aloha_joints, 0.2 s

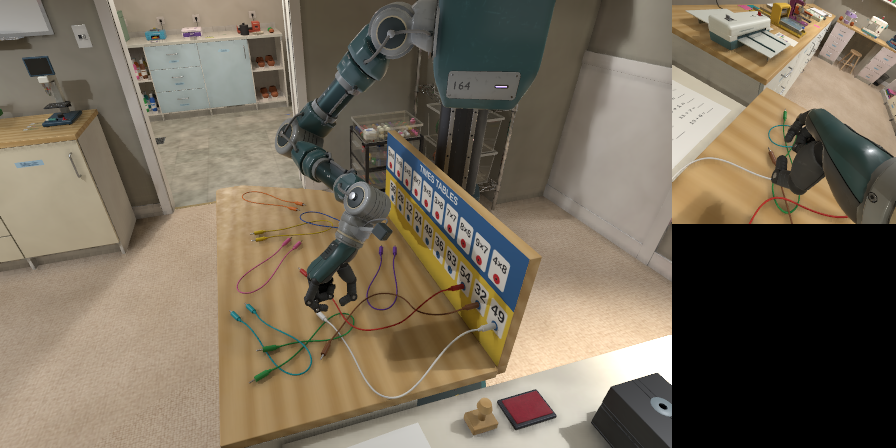R joints 1 45 -38 118 -5 -82 109, 430 -218 118, 23 18 -96, 59 -81 -1, 12, tips 17 28 106, 17 66 107, 7 43 74, -10 41 66, -22 39 60. Torso joints 857. Base. Camera 963 -47 689, -80 -24 -55, -26 96 -4
[0.023, 0.777, -0.663, 2.068, -0.083, -1.433, 1.904, 0.12, 0.017, 0.028, 0.106, 0.017, 0.066, 0.107, 0.007, 0.043, 0.074, -0.010, 0.041, 0.066, -0.022, 0.039, 0.060, 0.857, 0.000, 0.000, 0.000]

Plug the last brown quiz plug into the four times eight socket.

[0.011, 0.613, -0.637, 1.935, -0.235, -1.530, 2.102, 0.13, 0.017, 0.027, 0.106, 0.017, 0.066, 0.107, 0.007, 0.044, 0.073, -0.010, 0.041, 0.065, -0.022, 0.040, 0.059, 0.858, 0.000, 0.000, 0.000]
